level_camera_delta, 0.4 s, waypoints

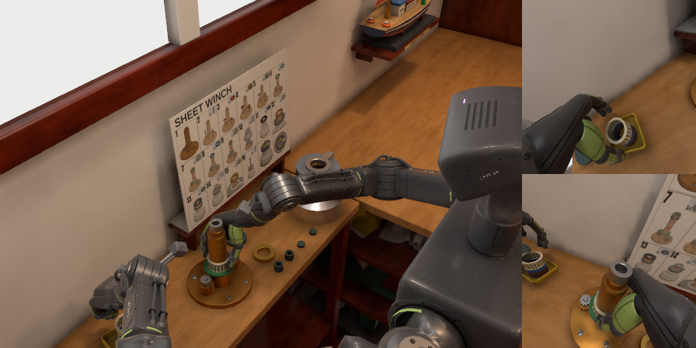R -96 894 867, -24 91 -33, -80 1 60, 45, tips 15 16 124, 24 76 125, 6 77 125, -10 43 56, -22 42 51. L -272 893 703, 0 100 1, 81 0 -58, 72, tips 15 -3 125, 24 -90 126, 6 -91 126, -10 -40 66, -21 -39 59. Base. Camera 979, 0 61 79, 100 0 0

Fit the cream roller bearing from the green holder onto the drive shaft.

R501501500500497499499t500499500i500501500m500501500r501499501l501499501 L500532501500500500492t500497500i500504500m500505500r500500499l499500499 B500500499
